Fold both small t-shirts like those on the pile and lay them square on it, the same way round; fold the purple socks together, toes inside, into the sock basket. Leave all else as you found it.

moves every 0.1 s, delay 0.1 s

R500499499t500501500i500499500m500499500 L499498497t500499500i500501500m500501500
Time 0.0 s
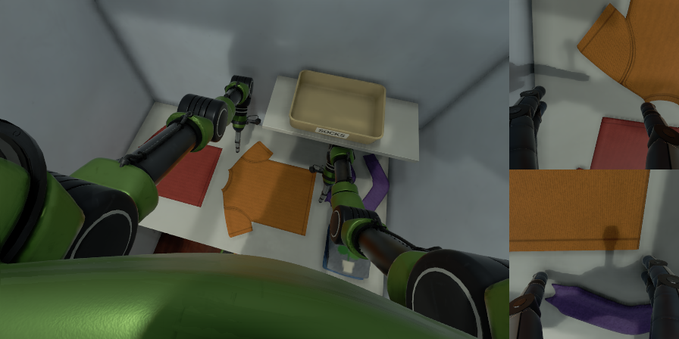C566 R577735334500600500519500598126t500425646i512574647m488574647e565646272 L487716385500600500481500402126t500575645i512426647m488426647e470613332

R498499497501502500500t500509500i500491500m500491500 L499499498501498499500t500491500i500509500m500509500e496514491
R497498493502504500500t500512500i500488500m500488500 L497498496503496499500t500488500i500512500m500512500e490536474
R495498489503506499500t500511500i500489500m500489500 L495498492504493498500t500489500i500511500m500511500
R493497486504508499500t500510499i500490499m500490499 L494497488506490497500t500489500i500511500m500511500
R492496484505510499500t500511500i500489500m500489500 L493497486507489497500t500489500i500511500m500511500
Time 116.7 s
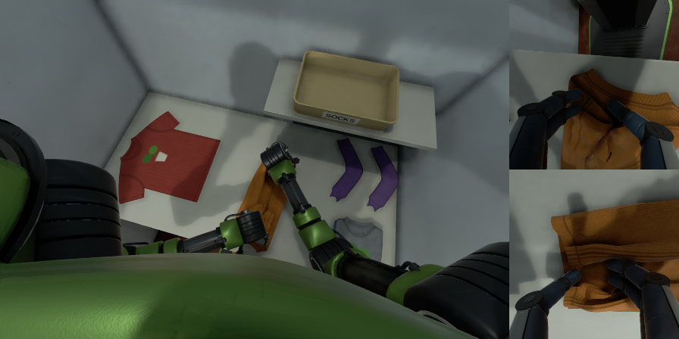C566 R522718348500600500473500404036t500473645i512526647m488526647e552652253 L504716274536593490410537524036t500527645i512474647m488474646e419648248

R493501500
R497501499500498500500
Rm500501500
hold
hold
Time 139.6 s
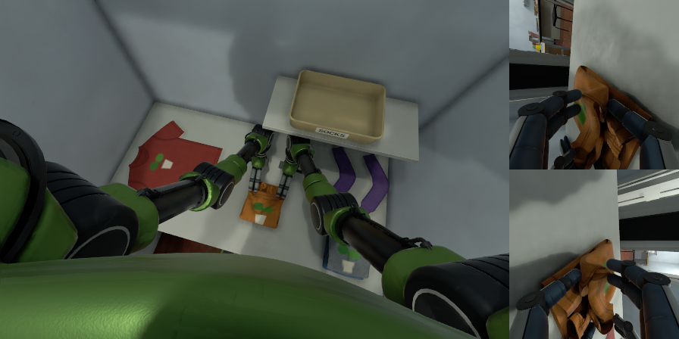C566 R530728321472554420480416450033t500475645i512525646m488525646e552643280 L501728328482553417507585553034t500526645i512475647m488475647e473641299

Rt500505499
Rt500502500i500498500m500498500
Rt500500501
Rt500499501
R500499498501500500500t500497501i500502501m500502501 L500499498502500499500t500508500i500491500m500491500
R500498497505500499500t500489501i500510501m500510501 L499498498505500498500t500517500i500483500m500483500
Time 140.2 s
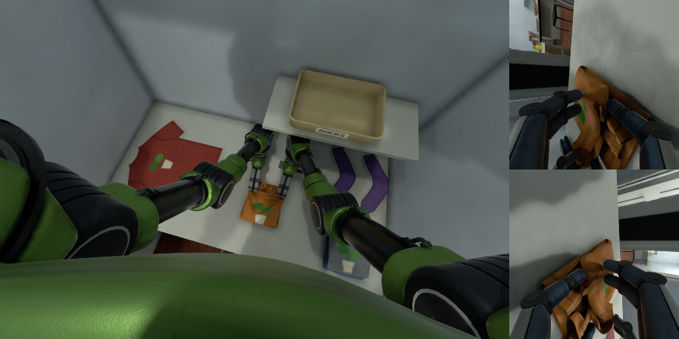C566 R530728321472554420480416450024t500479645i512521646m488521646e552643280 L501728328483553417507584553036t500527645i512474647m488474647e473641299

R500496496509500498500t500480501i500519501m500519501 L498497496509500497500t500517500i500483500m500483500
R500495494513500497500t500479500i500520500m500520500 L497496495512499496500
R499494493515501497500t500485500 L497495494515499496500
R499494493516501496500 L497495495516499495500
R499493493518501496500i500503500 L497495495517499495500
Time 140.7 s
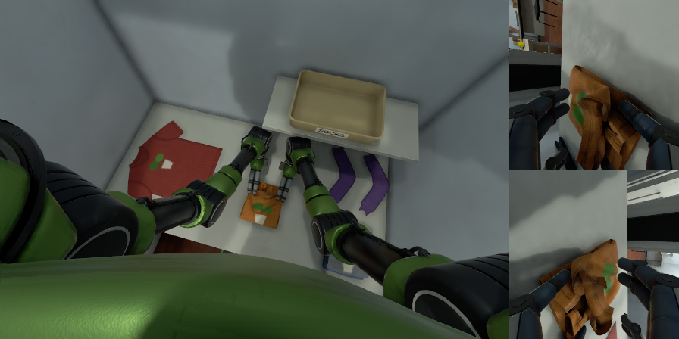C566 R530727320474567431477426437068t500457645i512542646m488542647e554649266 L500727327486567427511574566069t500544645i512458647m488458647e466648285

R499493494519501496500 L498495494518499494500
R499492493520501496500 L498494493520499494500
R498492493521501495500 L499493493521500493500
R498492492522501495500 L498493492522500493500
R498493492523501495500 L498493493522500493500
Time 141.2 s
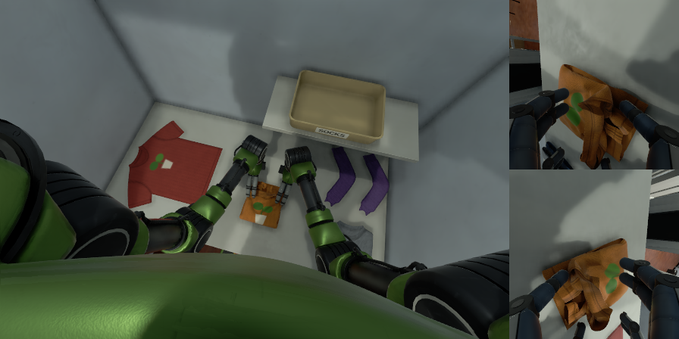C566 R530725318478586453472448419070t500456645i512543647m488542646e556653247 L500726326494586449516552584069t500544645i512458647m488458647e456653267

R498494493523500495500 L499494493522499492500
R497494494523500495500 L499494494522499492500
R497495495523500495500 L499495495522499492500
R497496495523500495500 L499496495522500493500
R498497495522500495500 L500497495522500493500
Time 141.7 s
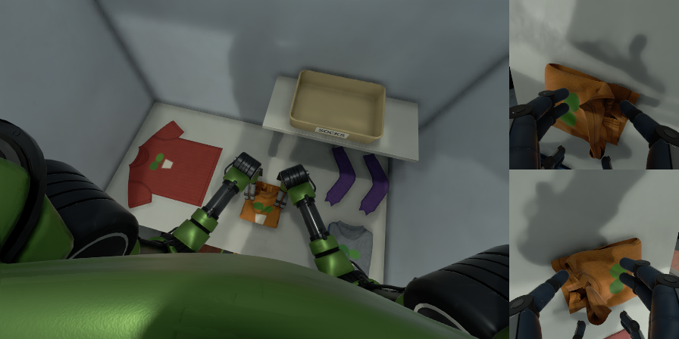C566 R529723317485597483469479407070t500456645i512543647m488542646e561653230 L500724325504597477519522596069t500544645i512458647m488458647e445653251

R498497496522500495500 L500498496522500493500
R498498496521500495500 L500498496521500493500
R497500497520500496500 L499500497520500494500
R497502497519500496500 L500501497518500495500
R498504498517500496500 L500503497517500495500
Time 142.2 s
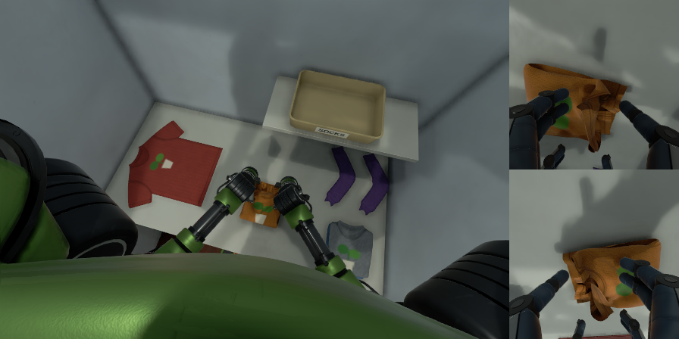C566 R529723317492599509468506405070t500456645i512543647m488543646e567652221 L500723325511599503519495598069t500544645i512458647m488458647e436651242

R499508499515500496500 L500505499515500496500
R500511501514500496500 L500509501514500496500
R500512501511500497500 L501509501511501497500
L501507500
R500504500
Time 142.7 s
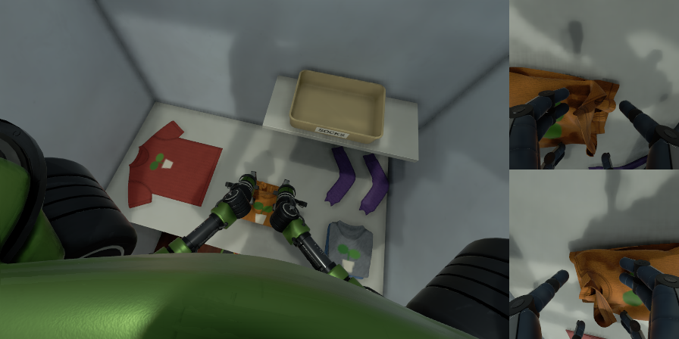C566 R529726317497596529469527409070t500456645i512543647m488543646e572651218 L500726325517596523519474595069t500544645i512458647m488458647e430649238

hold
hold
hold
R501500503 L501500503
R501500506 L502500506
R502500510 L503500509
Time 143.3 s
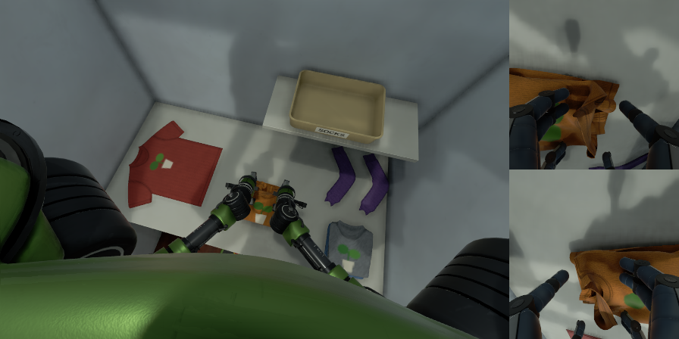C566 R529727318497595530469527409070t500456645i512543647m488543646e571651219 L500727326517596524519473594069t500544645i512458647m488458647e430650239

R503499511 L504499511501500499500
R503499513501500500500 L504496512503500499500
R503498514502500500500 L504494513504500499500
R503498515503500499500 L504493514504500499500
R503497516504500499500 L504494515504500499500
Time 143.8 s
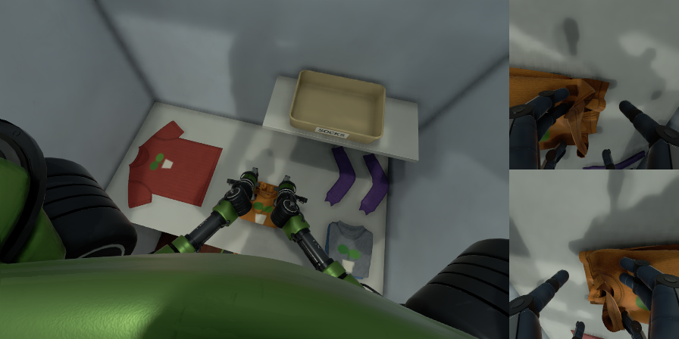C566 R530726324497595531469529409070t500456645i512543647m488543646e569652220 L502725331518595527519470594069t500544645i512458647m488458647e433650240

R504497516504500499500 L504496516
R505497517504500499500 L504498517503500499500
R505498518503500499500 L504500517
R505500518 L504503517
R505502517 L504505516500500500500
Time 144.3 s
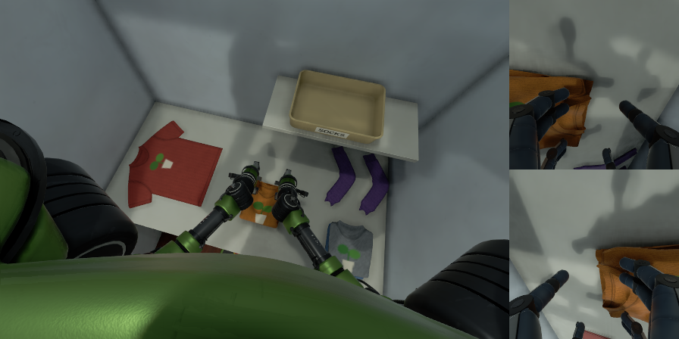C566 R532726331499594535470533411070t500456645i512543647m488543646e566652223 L504725338519593530518467592069t500544645i512458647m488458647e437652243

R504503516 L504507516498500501500
R504505515499500500500 L503508515497500501500
R504507514498500501500 L503508514497500501500
R504508513497500501500 L502508512497500501500
R503508511496500501500 L502507511497500501500
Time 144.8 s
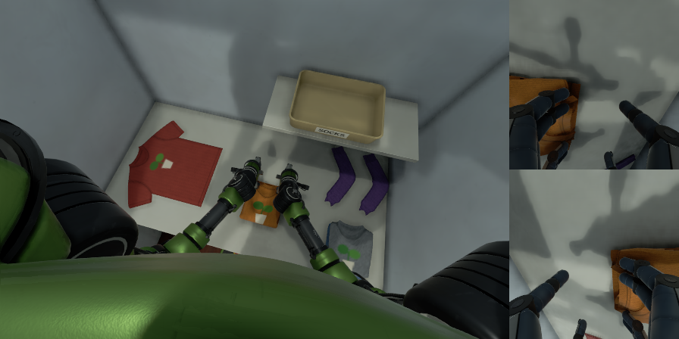C566 R534728337498594533469531410070t500456645i512543647m488543646e562653228 L505728344518595527519470594069t500544645i512458647m488458647e442653248

R503507509497500501500 L502507509
R502506508497500501500 L502505508498499501500
L501504505
L501501503499500500500
hold
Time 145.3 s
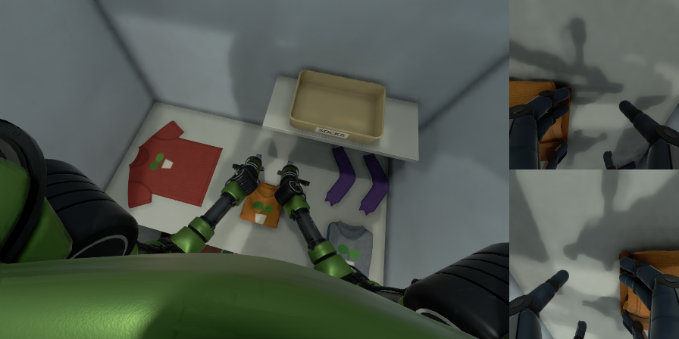C566 R534731340497595530469527409070t500456645i512543647m488543646e560654231 L506731347517596524519473594069t500544645i512458647m488458647e445653251

hold
hold
hold
R500493499499500500500t500509500i500492500m500491500 L500494499t500491500i500508500m500508500
R500488499t500512500i500488500m500488500 L500488498499500501500t500488500i500512500m500512500
R500485498497500501500t500512500i500488500m500488500 L500485497497500501500t500488500i500512500m500512500
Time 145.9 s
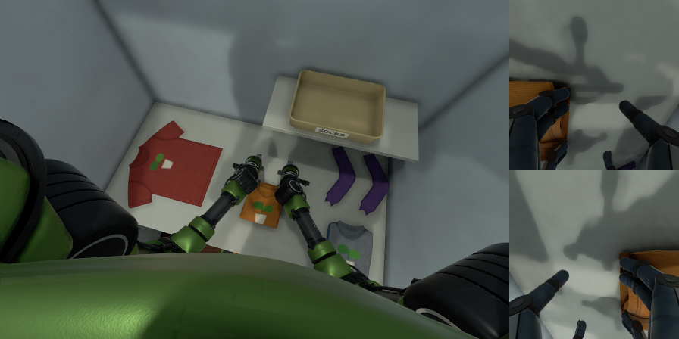C566 R534730340497596529469527409063t500460646i512540647m488539647e561654231 L506730347517596524519473594062t500540645i512461647m488461647e445653251

R500487495495500501500t500511500i500489500m500489500 L500486495495500501500i500507500m500507500
R499490491493500501500t500508498i500494499m500494499 L499490492493500502500t500492499i500506499m500506499
R497493487491500501500t500503500i500497500m500498500 L498493488491500503500t500497500i500503500m500504500
R496496484489500501500t500506499i500495499m500496499 L498495486490500503500t500494499i500505499m500506499
R495497483489500501500t500514497i500489498m500489498 L498497484489500503500t500485495i500513497m500513497
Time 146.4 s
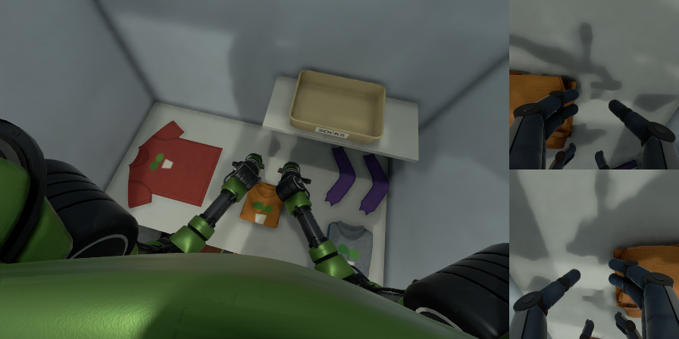C566 R534726337496598521469519407038t500473645i512528646m488527646e561654231 L505726345515598516519482596039t500528645i512472646m488472647e445653251

R494499482488500501500t500502500i500498500m500498500 L497499482489500503500t500497500i500502500m500502500
R494501481489500501500t500496501i500502501m500502501 L497501481489500504500t500503501m500498501
R494503482489500502500 L497504482489500504500t500508503i500495502
R494505483489500502500 L497506484490500504500
R495507486489500501500 L498507487490500504500
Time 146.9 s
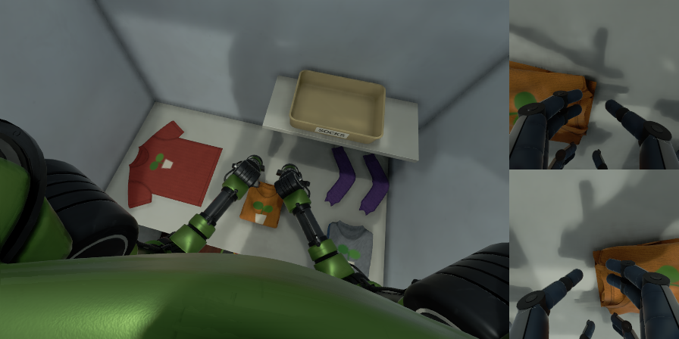C566 R532726330494600506468504405034t500474645i512525646m488525646e561654231 L504726338510599501520497598034t500526645i512475646m488475647e445653252

R496508489490500501500 L498508489492500503500
R498510493 L499510493494500502500
R499512495 L499511495
L499509497
R499505498
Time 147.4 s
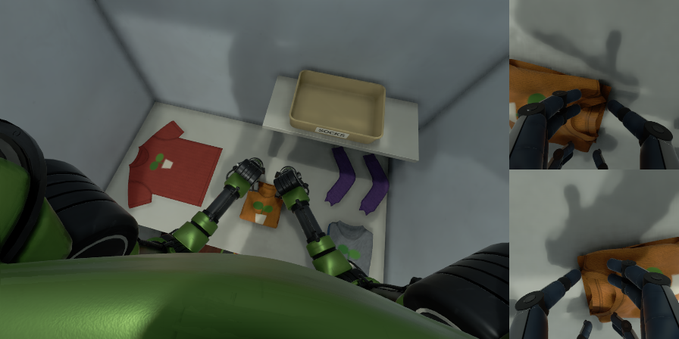C566 R531730326493600495468493405035t500473645i512526647m488526647e560654233 L503730334507599491520507598036t500527646i512474647m488474647e447654254

hold
hold
hold
R500506499 L500506498
R500513498 L499513497
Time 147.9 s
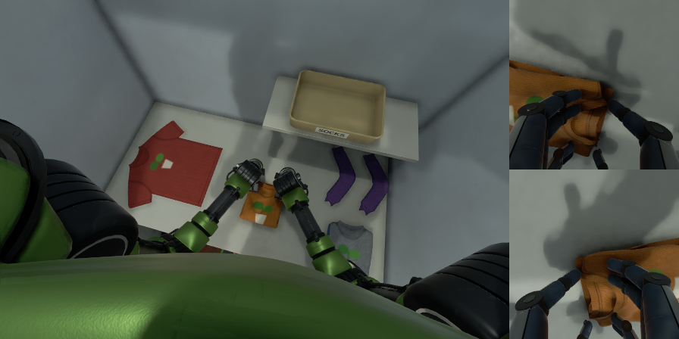C566 R530731326493600495468493405035t500473645i512526647m488526647e560654234 L503731334507599491520507598036t500527646i512474647m488474647e447654254

R500515498 L499516497
R500514498 L499513498
R500510499500500500500 L500510499
R500507498 L500507499
R500504499
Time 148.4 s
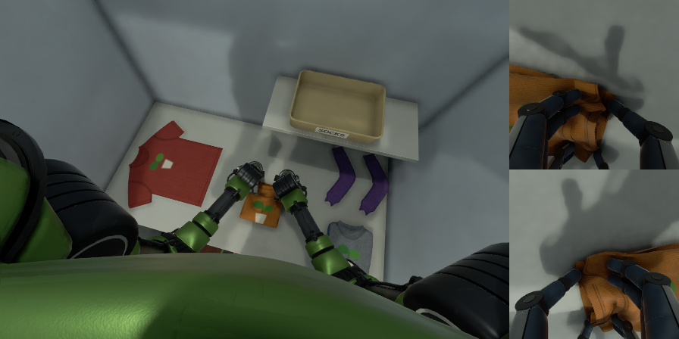C566 R530736326493600495468493405035t500473645i512526647m488526646e559654235 L503736333507599491520507598036t500527646i512474647m488474647e447654255

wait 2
Lm500499500
hold
Rt500499501m500501501 Li500499501
R500503499499500500500 L500503499499500501500
R501503499496500501500 L500503500496500503500
R501503499495500501500 L500503500495500503500m500499501
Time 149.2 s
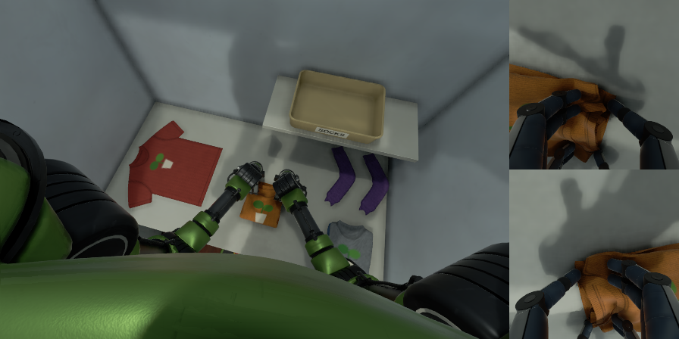C566 R530736326492600494469492405036t500473646i512526646m488525646e559654236 L503736334506599490520508598036t500527646i512474646m488474646e448654256

Ri500500501m500502501
Lt500501500
R500502498t500499500
hold
hold
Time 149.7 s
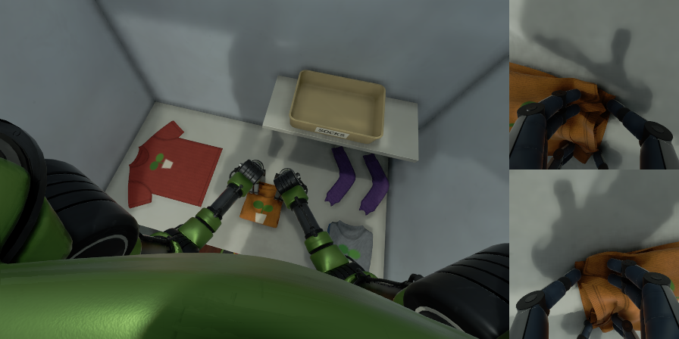C566 R530736326491599491469488406036t500473646i512526647m488526647e558654237 L504736334504599487519512597036t500526645i512474647m488474647e449654258

Rt500505500i500494500m500495500 L499502498t500496500i500505500m500505500
R500503497 L499502497
R500503496t500506500m500495500 L498502496i500505500m500505500
R499502495t500506500i500494500m500495500 L499502495t500496501i500505500m500505500
R499502494t500506500i500494500m500495500 L498502495t500496501i500505500m500505500
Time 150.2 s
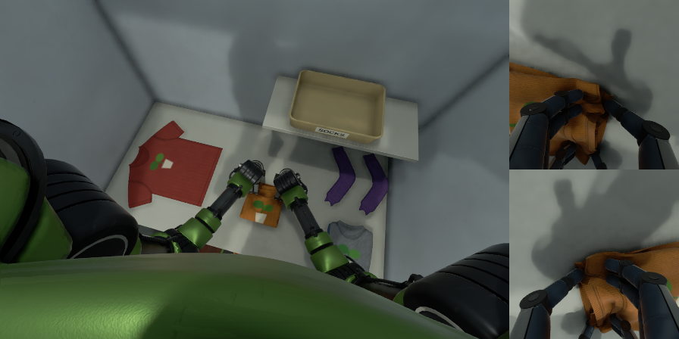C566 R530736326491599490469488406027t500478646i512522647m488522647e558654237 L503736333504599486519513597028t500523645i512478647m488478647e449654257

R499502494t500506500i500494500m500495500 L498502494t500496500i500505500m500505500
R499502494t500506500i500494500m500495500 L498502494t500494500i500505500m500505500
R499502494t500506499i500494499m500495500 L498502494t500494500i500505500m500505500
R499502494t500507499i500494499m500495500 L498502494t500495500i500505500m500505500
R499502494t500507499i500494500m500495500 L498502495t500494500i500505500m500505500
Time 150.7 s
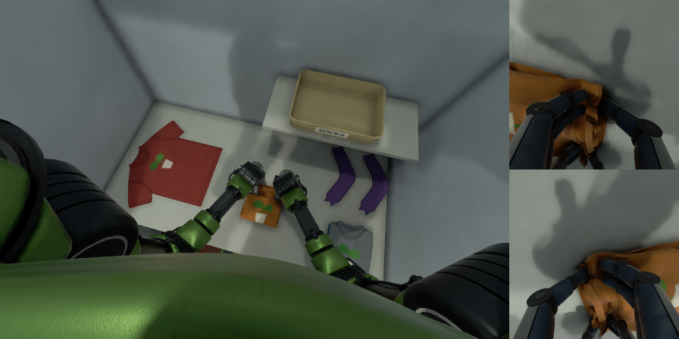C566 R530736324491599490469488406014t500485646i512515647m488516647e559654236 L503736331504599486519513597015t500516646i512484646m488484646e448654256

Rm500495500 L498502496t500494499i500504500m500505500
R500502496t500501500i500495500m500495500 L498502496t500493499i500504500m500505500
Ri500494500m500494500 Lt500493499i500505500m500505500
Ri500494499 Lt500499499m500505500
Rt500502499i500493499m500494499 L499502498i500505500m500506500
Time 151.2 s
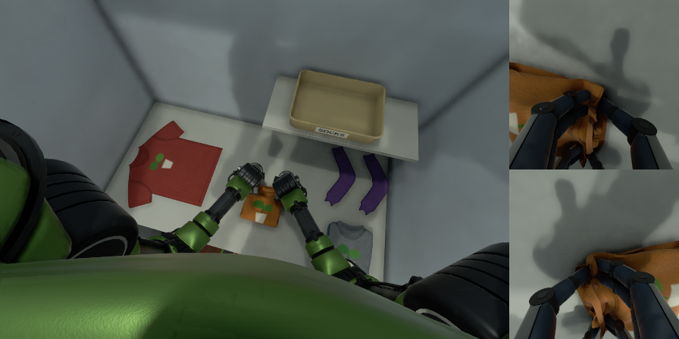C566 R529736323491599491469488406010t500485647i512511647m488512647e559654235 L503736331504599487519512597008t500513646i512488647m488488647e447654255

Ri500493499m500496499 Lt500499499i500506500m500507499
Ri500493499m500498499 Lm500504499
Rt500508497i500495498m500494498 Lt500498499i500507499m500501499
Rt500519491i500486493m500486494 Lt500492497i500506497m500507497
Rt500528485i500479489m500478490 Lt500481491i500514493m500515493
Rt500528483i500478487m500477488 Lt500472485i500521489m500523489
Rt500525485i500478488 Lt500472483i500522488m500524488
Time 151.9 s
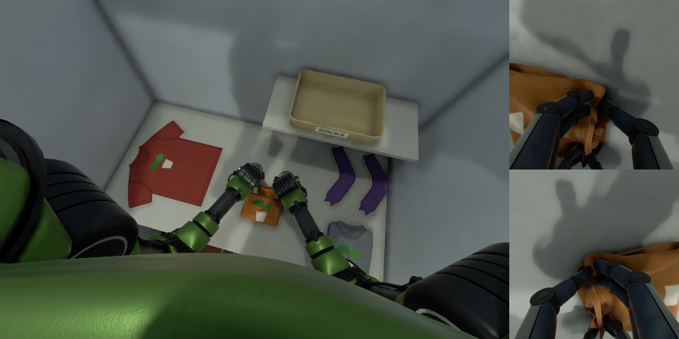C566 R529736323491599490469488406000t500491643i512507646m488509646e559654235 L503736330504599486519513597003t500512645i512492646m488491646e447654255

hold
Ri500479489
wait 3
R500496497 L499496498501500500500
R500489496501500499500 L499489497502500500500
R499481494502500499500 L498481495503500499500
R498475492504500499500t500523487 L497474493504500499500
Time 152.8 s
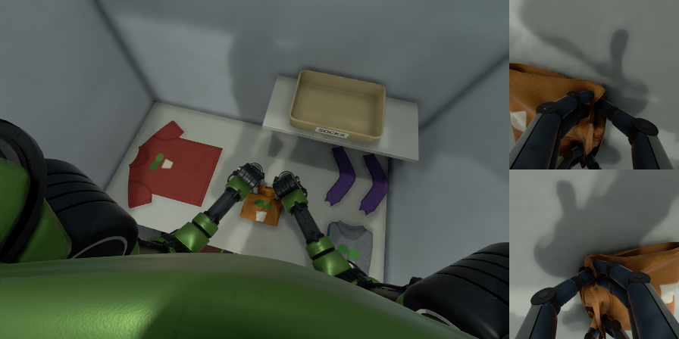C566 R529733322492599491469489406000t500492643i512506646m488508646e560654233 L502733329504599488519511597001t500510644i512492646m488492646e446654253

R498470489505500499500 L497470490504500498500
R497469487505500498500 L496469487505500497500
R497469486505500498500 L496470486505500497500
R496471486505500498500 L496472486505500498500
R496475486505500499500m500480490 L497475486504500499500
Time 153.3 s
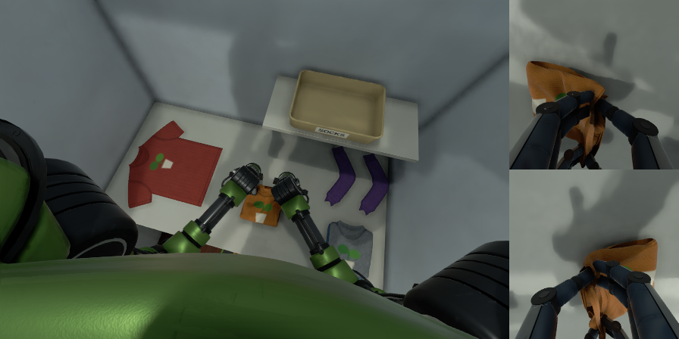C566 R528721318494600498469496405000t500492643i512506646m488508646e564653226 L501721326508600495520504598001t500510644i512492646m488492646e439652245

R496480487504500499500 L497479487504500499500
R498487491 L498486491
R499493495
hold
hold
